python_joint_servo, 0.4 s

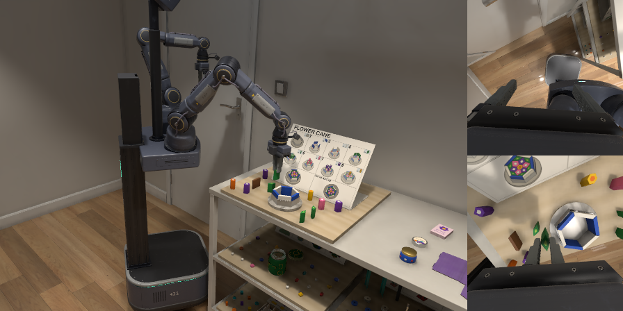R joints 35 31 6 91 -27 50 -27, 435 -456 146, 0 0 -100, 22 -98 0, 17. L joints 19 -19 21 112 -14 86 2, 270 267 400, 0 0 -100, 0 -100 0, 110. Torso joints 582. Base. Camera -241 -1796 776, 31 88 -36, 95 -31 4
right.servo_j([0.616, 0.546, 0.101, 1.593, -0.464, 0.879, -0.479])
right.gripper.move(0.017)
left.servo_j([0.329, -0.328, 0.363, 1.958, -0.237, 1.496, 0.034])
left.gripper.move(0.110)
torso.move(0.582)
base.move(0.000, 0.000, 0.000)

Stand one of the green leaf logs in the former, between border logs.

right.servo_j([0.662, 0.620, 0.055, 1.433, -0.400, 0.920, -0.396])
right.gripper.move(0.013)
left.servo_j([0.329, -0.329, 0.363, 1.959, -0.237, 1.496, 0.034])
